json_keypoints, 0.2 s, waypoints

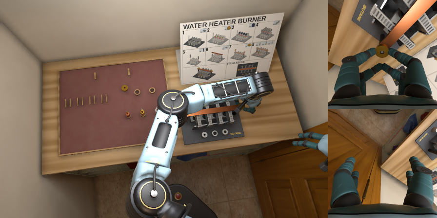R 547 -77 241, 0 0 -100, 0 100 0, 112, tips 19 -66 131, 19 66 131, -19 66 131, -19 -66 131. L 587 206 125, 10 -1 -99, 3 100 -1, 22, tips 18 18 130, 19 -20 131, -19 -5 125, -19 4 125. Base. Camera 121 231 1077, 22 20 -95, 67 -74 0
{"right": {"points": [547.6, -77.2, 361.1, 547.4, -143.1, 241.2, 547.4, -11.4, 241.1], "thumb": [18.6, -65.9, 131.2], "index": [18.6, 65.7, 131.2], "middle": [-18.6, 65.7, 131.2], "ring": [-18.6, -65.7, 131.2]}, "left": {"points": [574.6, 206.8, 244.3, 587.8, 226.6, 124.8, 586.4, 184.4, 125.1], "thumb": [18.3, 18.5, 129.6], "index": [18.6, -19.9, 130.6], "middle": [-18.6, -5.4, 125.0], "ring": [-18.6, 4.3, 124.6]}, "base": [0.0, 0.0, 0.000]}

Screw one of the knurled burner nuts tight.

{"right": {"points": [547.6, -77.7, 361.0, 547.3, -143.5, 241.1, 547.3, -11.8, 241.0]}, "left": {"points": [574.3, 205.9, 244.6, 589.3, 216.1, 125.2, 584.1, 189.6, 125.3], "thumb": [18.4, -11.5, 114.4], "index": [18.6, 23.0, 102.6], "middle": [-18.6, 19.9, 106.8], "ring": [-18.6, -20.2, 106.6]}, "base": [0.1, 0.0, -0.001]}
